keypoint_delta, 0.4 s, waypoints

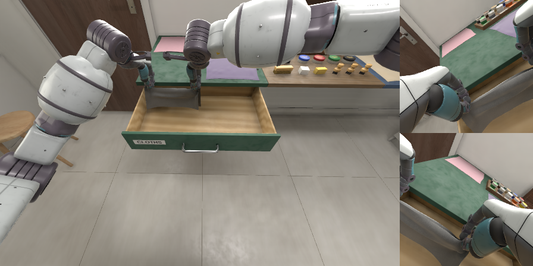R -22 397 575, 0 100 -2, 2 2 100, 0, tips 22 56 151, 33 70 154, 6 69 153. L -231 396 573, 0 100 -2, -2 -2 -100, 0, tips 23 -65 149, 30 -81 153, 6 -74 152. Base. Camera 1222, 0 79 62, 100 0 0

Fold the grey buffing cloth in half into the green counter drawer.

R501508499500502514500500514t504531484i496480491m501492496 L500509498500500514500498514t503476486i499519494m500507497 B501500500
